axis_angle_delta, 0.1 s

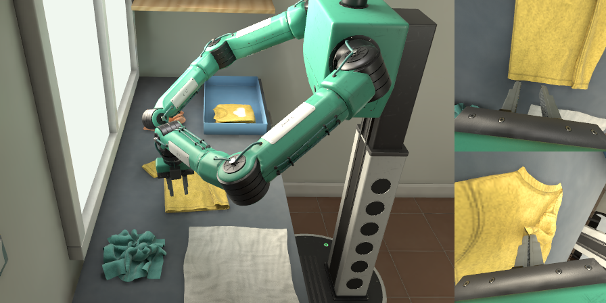R 515 -93 823, -59 -6 -80, -71 -45 55, 2. L 549 142 858, -10 0 -100, -99 -11 9, 34. Base. Camera 460 1300 1782, -4 -83 -55, -100 3 3

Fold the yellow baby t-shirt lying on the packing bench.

right position: 0.5 -0.2 -0.4; rotation: -0.05 0.98 0.17 5.7; gripper: 0.2
left position: 0.0 0.0 0.0
base: 0.0 0.0 0.0
